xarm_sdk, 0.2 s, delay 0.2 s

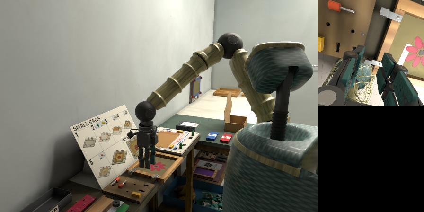R 535 110 83, -1 -1 -100, 30 -95 1, 34. Camera -182 784 595, 67 -70 -25, -72 -69 -1
arm.set_servo_cartesian([534.7, 110.3, 83.2, 179.4, 0.6, 17.5])
arm.set_gripper_position(260)

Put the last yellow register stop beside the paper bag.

arm.set_servo_cartesian([493.7, 199.5, 80.7, 179.7, 0.3, 17.5])
